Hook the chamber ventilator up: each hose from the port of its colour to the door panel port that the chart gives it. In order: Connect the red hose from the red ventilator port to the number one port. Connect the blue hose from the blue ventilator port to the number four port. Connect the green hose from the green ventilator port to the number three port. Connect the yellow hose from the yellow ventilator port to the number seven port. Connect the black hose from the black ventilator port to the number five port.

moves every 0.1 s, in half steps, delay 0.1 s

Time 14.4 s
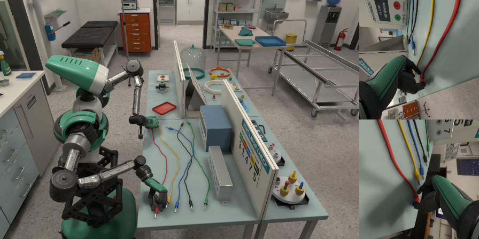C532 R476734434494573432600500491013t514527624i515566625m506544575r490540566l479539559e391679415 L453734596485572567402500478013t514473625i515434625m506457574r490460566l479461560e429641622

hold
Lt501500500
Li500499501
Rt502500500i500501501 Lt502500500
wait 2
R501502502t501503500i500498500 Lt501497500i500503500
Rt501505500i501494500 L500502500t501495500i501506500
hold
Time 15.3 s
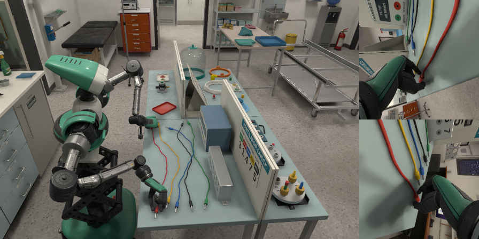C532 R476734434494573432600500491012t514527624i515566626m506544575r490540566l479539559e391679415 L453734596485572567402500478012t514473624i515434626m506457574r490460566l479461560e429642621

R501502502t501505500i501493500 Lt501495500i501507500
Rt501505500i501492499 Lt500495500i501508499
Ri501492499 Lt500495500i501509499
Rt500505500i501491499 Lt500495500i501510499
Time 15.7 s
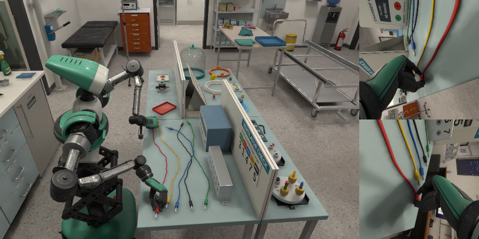C532 R476734434494573431600499491006t515532624i515562626m506544575r490540566l479539559e391679415 L454733596485572567402501478006t515468625i515437627m506457574r490460566l479461560e429641621

R498500501t501508497i502489496m500500499r500500499 L496502502t500496499i501509498
R496492500t502517493i503481492m500500497r500500497l501500497 L496492500499500503500t502487495i503517493m500500498r500500498l500500498
R496480500500498500500t503525490i505474488 L494482501499502503500t503478491i505525489m500500497r500500497l501500497
R497468508500488500500t502519493i503483493m500500497r500500497 L495470498498512501500i504521491
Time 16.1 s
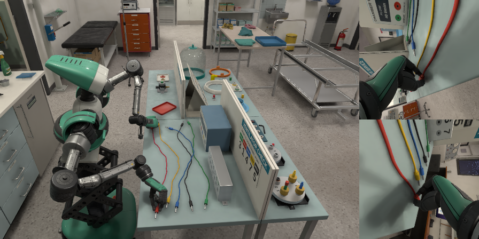C532 R476734434494573432600500491003t515533625i516558626m506544574r490540566l479539559e391679415 L453733596485572567402500478003t515466625i515440627m506457574r490460566l479461560e429641622

R502462519500476500500t502512497i502490497m500500497r500500497l501500497 L500466496498524501500t501485495i502513496m500500497r500500497l501499497e475466512
R524452537500460500500m500500497 L515456489500538500500t501488496i502510496m500500497r500500497
R547448557500450500500m500500497r500500497 L534450482500548500500i501511496m500500497l500500498
R555462576501446502500t502513496i502487496m500500497r500501497l500500498 L555462481498554501500t502487496i502513495m500500497r500500497l500500498
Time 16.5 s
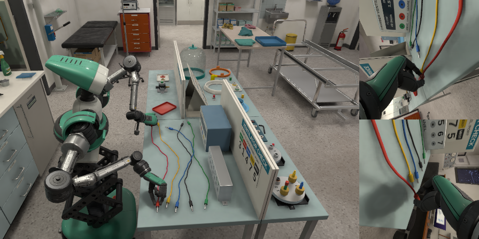C532 R476728437502573431600500503003t515534624i516558626m506544570r490540562l479539556e386680415 L453727595493573568401499490002t515466624i516441626m506456570r490460562l479460556e424635625

R552482591501444502500t502515495i502484494m500500497l500500498 L571482482498554501500t502485495i502516495m500500497l500500498
R541496596500444500500t502517494i503482493m500500497r500501497 L576494482498554501500t502482494i503518493m500500497r500499497l500499498
R534500597502444499500t502520493i503480492m500500497l500501498 L577498481498554501500t503480493i504520492m500500497l500499498e483526552
R537500593503444501500t503522491i504478490m500500497r500501498 L577500481497554499500t503478491i504522490m500500497r500499498l500499498e486550564
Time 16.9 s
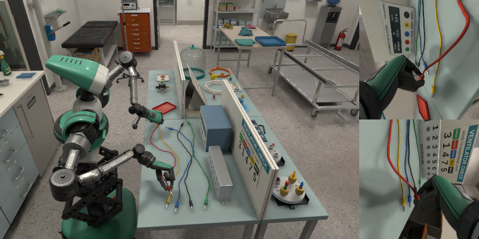C532 R489721456530573438589501545002t515534624i516558626m506544567r490540558l479539553e392677415 L469721590521573565405498532002t515466624i516441626m506456566r490460559l478460553e417631632

R547500591503444501500t503524490i503476489 L578502483496554500500t503475490i503524489m500499498r500499498e485562567
R555500589503444501500m500501498r499501499l500501499 L579504485496554500500t504475490m500499498l500499499e482558561
R557500588502444499500r499502499 L580504487497554499500t506476490r500499499e488548541
R559500587502444499500 L580504487498556501500t508476490r499498499e495524518
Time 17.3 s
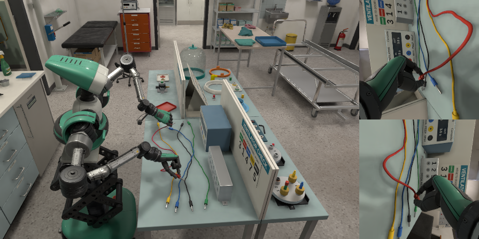C532 R499721476551574456565501576002t515534624i517558626m506544564r490541556l479540551e403674416 L486720586543574552425499566001t512465624i519442626m506455563r490458556l478459551e414642644

R558502585503444501500 L580502487498556501500e501504502
R560504585503444501500 L582502486496554500500e513488481
R559506583503446501500t506523491l500501500 L580506487496554500500
R557506568503452501500 L568508490496548500500
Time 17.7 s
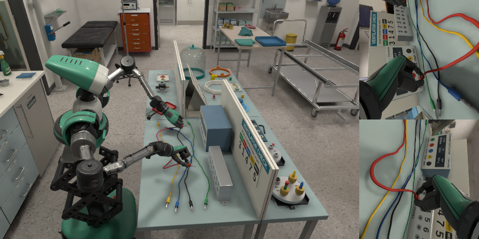C532 R511721495564574479530501595002t513535624i518558626m506545563r490543556l478541551e418669421 L503721582559574531455499589001t514465624i519442626m506455563r489457556l478458551e415643644

R550510549501458502500 L559508494497540499500t508476490
R540512534500464500500 L543508497497532499500e529494453
R530512521502472499500t507524490 L529508500498526501500t507483494i500517493e519512480
R518508514502482499500 L514510502501518502500t505485495i499515494
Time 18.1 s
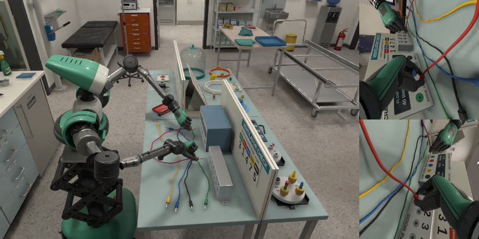C532 R521722507567575498502501600002t514535624i518558626m506545563r490543556l478542551e431666429 L515722580566574512482500598001t515465624i519442626m506455563r489457556l478458551e422638632

Rt506517494i500483493 L507502501500508500500t503487496i499512496
Rt504510497i499489496 Lt500488496i501510496
Li501510497
Ri502489496 Lt498489496
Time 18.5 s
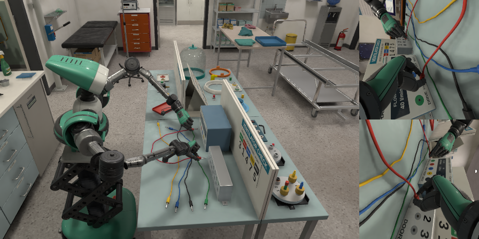C532 R524724509567574505492500600003t518534624i516558626m506545563r490543556l478542551e433667431 L518724580566575505492500600002t520465624i516441626m506455562r489457556l478458551e423640631

Rt500512496
R500500500
Lt499490497i502513496
hold
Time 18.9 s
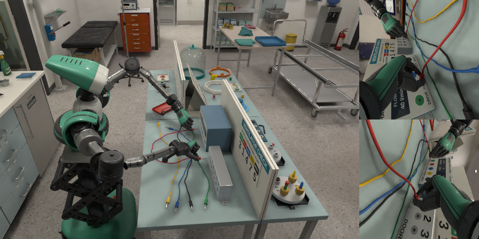C532 R524724509567574505492500600003t518534624i516558626m506545563r490543556l478542551e433667431 L518724580566575505492500600002t519465624i515440626m506455562r489457556l478458551e423640631

hold
R506498499500490500500 L505494502501514497500
R513496500501482497500 L512488503500526496500e506520508
R516496501501484497500t499511496 L515490504498524496500t498489497i502512496
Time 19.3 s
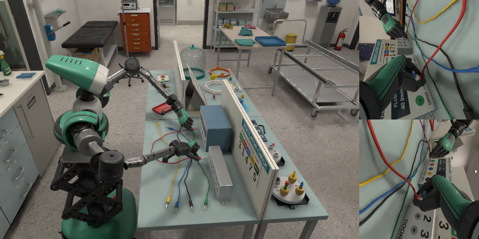C532 R525724509567574507489500599003t518534624i516559626m506545563r490543556l478542551e434668431 L518723580567574503496500600002t518465624i516441626m506455562r489457556l478458551e423640631

R514496502501490497500 L515496504499516498500t498488496i502513495
R512496501 L514498502t498489497i502512496
R511498499500498500500 L513498500e507512497
R511500499 L514498502e504514503
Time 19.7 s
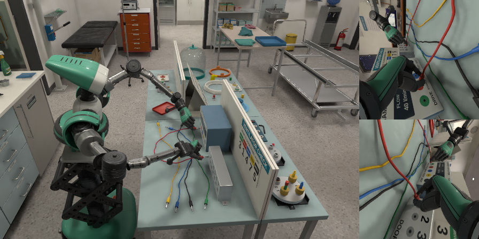C532 R528723510567573513481500598003t517534624i516558626m506545563r490543556l478542551e436670433 L521722580568573494508500600002t517466624i516441626m506455562r489457556l478458551e425644631

R509500500 L512500503t500488496
R507496501 L511498504t500487496i502513496
Lt500485495i503515495
Lt500483494i503518493
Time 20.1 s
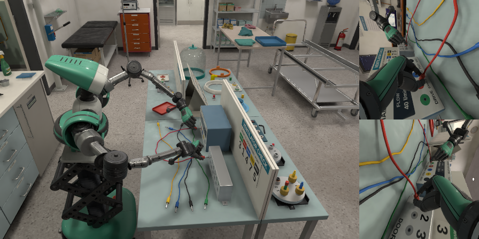C532 R530723510567573513481500598003t517534624i516558626m506545563r490543556l478542551e437670434 L523722580568573494509500600002t517465624i516441626m506455562r489457556l478458551e426646631

Lt500480493i503520492
Lt500478491i503523490
Lt500476490i504524489
L501498502
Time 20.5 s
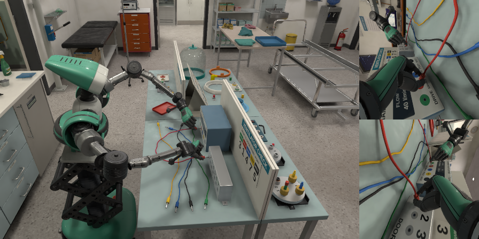C532 R530723510567573513481500598003t517534624i516558626m506545563r490543556l478542551e437670434 L523722580568573494509500600002t517465624i516441626m506455562r489457556l478458551e426646631

Rt499511497 L493500499i502525489
L483502497e492500515
L478502495t503484494i501518493e488502521
L481500498t503490497i500512496
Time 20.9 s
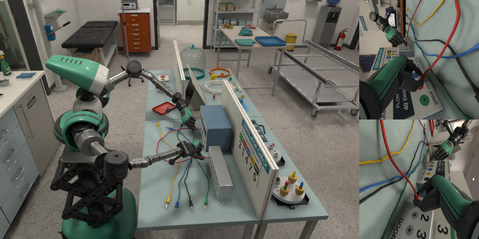C532 R530723510567573513481500598003t516534624i516558626m506545563r490543556l478542551e437670434 L522722580568573494509500600001t514464624i517441626m506455562r489457556l478458551e425646633

L490498498
L496502500t503490497
hold
hold
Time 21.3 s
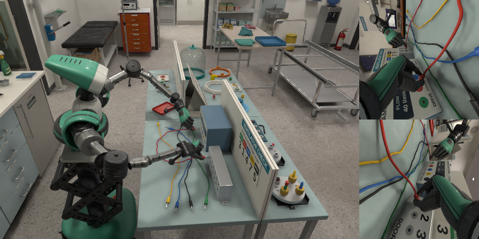C532 R530723510567573513481500598003t516534624i516558626m506545563r490543556l478542551e437670434 L520723579568573494508500600002t515465624i516441626m506455562r489457556l478458551e424646635

hold
hold
hold
L506498499500484504500e502496495
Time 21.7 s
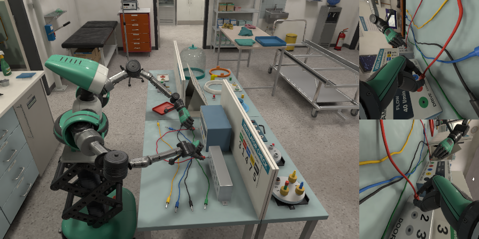C532 R530723510567573513481500598003t516534624i516558626m506545563r490543556l478542551e437670434 L519723580568573494508500600002t516465624i516441626m506455562r489457556l478458551e424646635

L513498499501472506500
L516498497501476506500
L517496499500486504500
L516494501
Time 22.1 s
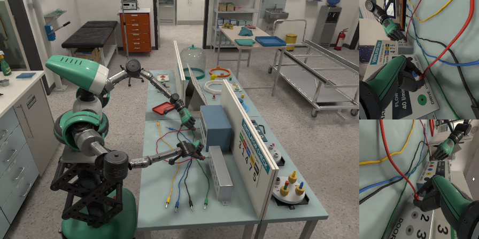C532 R530723510567573513481500598003t516534624i516558626m506545563r490543556l478542551e437670434 L522723580566575503495500600002t516465624i516441626m506455562r489457556l478458551e425644632

L512494503500498500500
hold
Rt498512496
L500498500
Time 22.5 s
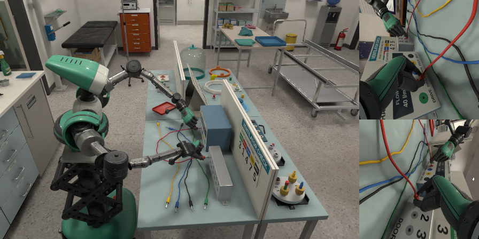C532 R530723510567573513481500598003t516534624i516558626m506545563r490543556l478542551e437670434 L524722580565576505492500600002t516465624i516441626m506455562r489457556l478458551e426644630

hold
hold
hold
R503500501t499513496i502487495 L503498501t500488496i502514495
R504502500 L505498502t500487496
